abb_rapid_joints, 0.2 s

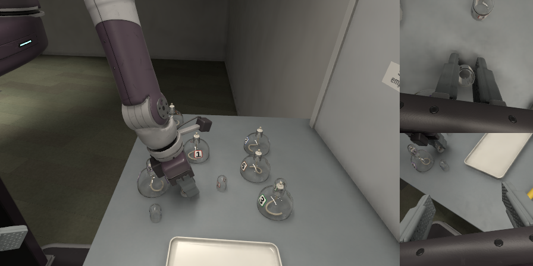R joints 61 46 31 110 80 54 -2, 331 -309 158, 59 57 -57, 65 -76 -8, 94. L joints -35 80 -2 84 109 -19 122, 496 -38 22, 34 13 -93, 32 -95 -1, 23. Torso joints 874. Camera 512 -432 423, 0 84 -54, 100 2 3
T_ROB_R: MoveAbsJ [60.7,45.9,31.0,109.6,80.2,53.8,-2.3], vmax, fine, tool0;
T_ROB_R: g_MoveTo 94.0;
T_ROB_L: MoveAbsJ [-35.4,79.6,-2.0,83.6,108.8,-18.7,122.1], vmax, fine, tool0;
T_ROB_L: g_MoveTo 23.1;
Set_torso [873.6];

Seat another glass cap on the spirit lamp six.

T_ROB_L: MoveAbsJ [-35.4,79.4,-2.0,83.8,108.9,-18.7,122.1], vmax, fine, tool0;
T_ROB_L: g_MoveTo 0.0;
